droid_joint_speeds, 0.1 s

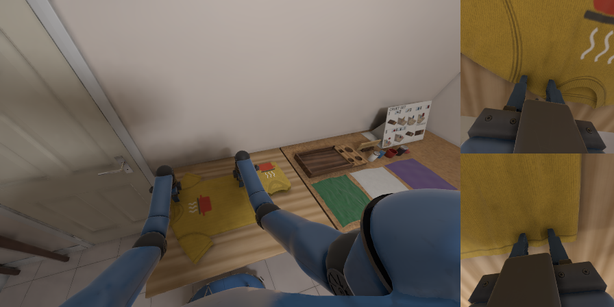R joints 0 29 65 0 -93 -90, 606 -216 15, 0 0 -100, 100 0 0, 40. L joints -5 29 63 0 -93 -85, 606 165 14, 0 0 -100, -100 1 0, 39. Torso joints 787. Base. Camera 107 -21 819, 67 -18 -72, -26 -97 0

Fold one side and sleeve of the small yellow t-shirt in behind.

[0.00, 0.00, 0.00, -0.01, 0.02, 0.00, 0.68, 0.00, 0.01, -0.02, 0.00, 0.02, 0.00, 0.66, 0.000, 0.000, 0.000, 0.00]
